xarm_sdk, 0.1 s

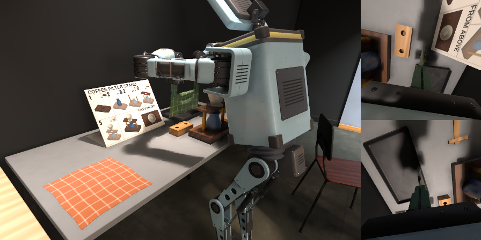R 503 -72 202, 0 1 -100, -99 -14 0, 2. L 464 149 202, -1 0 -100, 99 15 -1, 2. Base. Camera -523 932 531, 71 -60 -36, -64 -77 4
right.set_servo_cartesian([503.1, -72.0, 202.1, 179.9, 0.5, -81.7])
right.set_gripper_position(17)
left.set_servo_cartesian([464.2, 148.7, 202.0, -179.7, 0.2, 98.6])
left.set_gripper_position(17)
base.move(0.0, 0.0, 0.0)

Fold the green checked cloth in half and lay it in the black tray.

right.set_servo_cartesian([502.8, -72.3, 202.2, 179.9, 0.4, -81.7])
right.set_gripper_position(24)
left.set_servo_cartesian([463.9, 148.6, 202.0, -179.7, 0.2, 98.7])
left.set_gripper_position(23)
base.move(-0.1, 0.1, 0.0)
